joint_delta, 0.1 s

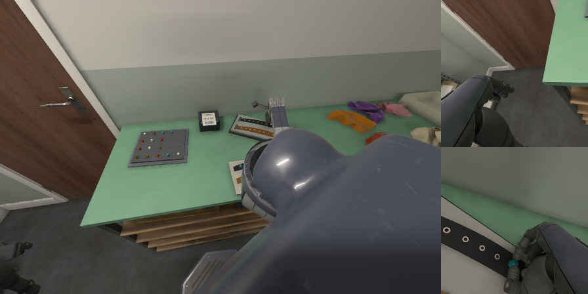R joints 84 53 -37 53 18 -62 18, 321 -779 26, 1 -2 -100, 32 -95 2, 2, tips 17 34 105, 19 58 107, 7 45 63, -10 43 56, -22 41 51. L joints 60 54 -68 124 40 -98 38, 440 223 149, 0 0 -100, -100 0 0, 96, tips 15 12 123, 21 -106 124, 4 -106 125, -13 -107 122, -28 -104 102. Torso joints 559. Base. Head -50 48. Camera 80 -54 599, 43 -51 -74, -76 -65 0

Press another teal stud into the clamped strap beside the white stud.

R493494497472500516499498t503522487i503479487m500500500r500500500l501500501 L491505502498500496506500 T499 B500500500 E501500
